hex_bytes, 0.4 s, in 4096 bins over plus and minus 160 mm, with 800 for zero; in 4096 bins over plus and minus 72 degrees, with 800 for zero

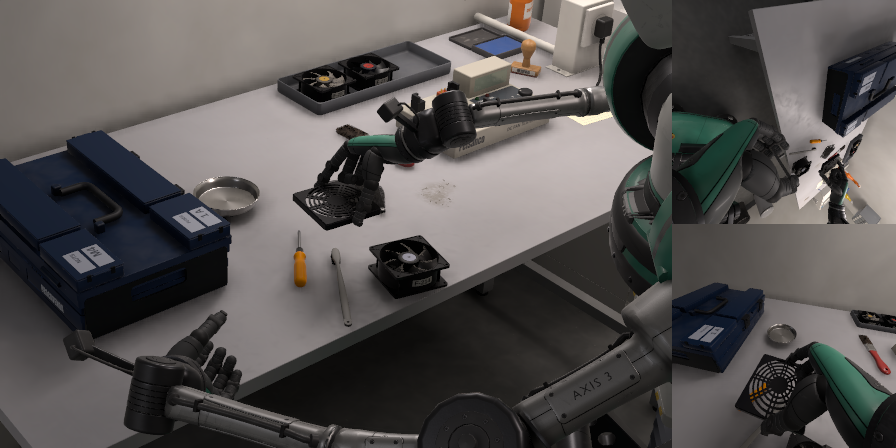R 40 850 1440, -45 86 -25, -54 -3 84, 65, tips 15 -7 124, 15 101 125, 6 45 63, -10 43 56, -22 41 51. L -110 810 1046, 38 -7 92, 21 -96 -16, 40, tips 15 -19 124, 21 -74 125, 4 -74 125, -13 -75 122, -27 -77 109. Camera 965, 2 53 85, 100 -4 0

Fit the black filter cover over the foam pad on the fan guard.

464B0072576A7FE9337BC800800800800800800800800800800800800800800800800800801800800800952800800800800800800800800800800800800800800800
